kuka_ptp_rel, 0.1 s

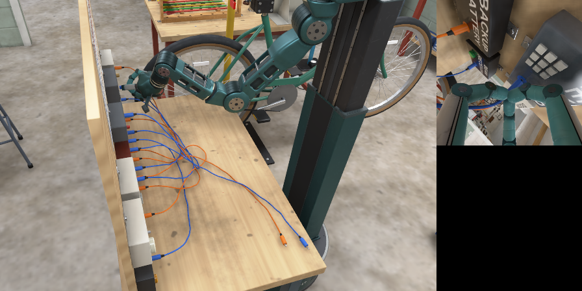R joints 19 33 93 -21 -105 18, 611 -296 213, 58 -72 -38, 36 -19 91, 1, tips 0 -10 136, 5 3 133, -9 5 136. Torso joints 726. Base. Camera 796 859 938, -33 -67 -66, -91 41 5

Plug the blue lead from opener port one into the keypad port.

PTP_REL {A1 -0.20, A2 0.77, A3 -1.49, A4 -0.03, A5 0.57, A6 0.40}
GRIP(0.0)
SET_thumb({thumb_x 0.0, thumb_y 1.0, thumb_z -1.0})
SET_index({index_x -1.2, index_y -1.1, index_z -1.3})
SET_middle({middle_x 1.0, middle_y -1.0, middle_z -2.0})
